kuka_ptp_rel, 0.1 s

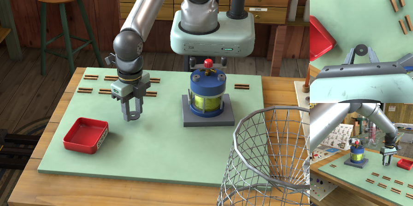R joints 8 48 -11 73 9 60 105, 657 -154 47, 0 0 -100, -82 57 0, 40. Torso joints 435. Base. Camera 1685 81 855, -79 -13 -59, -14 99 -3

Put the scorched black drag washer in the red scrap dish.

PTP_REL {A1 -0.10, A2 2.43, A3 0.04, A4 -6.04, A5 0.07, A6 3.52, A7 0.67}
GRIP(30.0)
